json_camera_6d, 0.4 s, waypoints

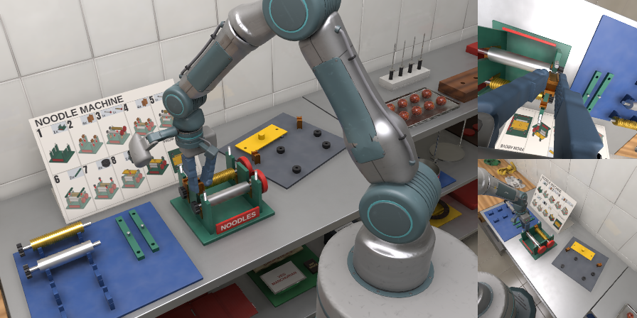R -106 66 1274, 6 82 57, -86 33 -39, 16. Base. Camera 928, -5 -82 -57
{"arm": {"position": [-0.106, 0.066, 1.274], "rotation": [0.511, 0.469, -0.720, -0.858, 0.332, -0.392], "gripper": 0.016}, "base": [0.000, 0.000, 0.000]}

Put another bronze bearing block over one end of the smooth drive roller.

{"arm": {"position": [-0.105, 0.071, 1.276], "rotation": [0.518, 0.456, -0.724, -0.853, 0.338, -0.397], "gripper": 0.000}, "base": [0.000, 0.000, 0.000]}
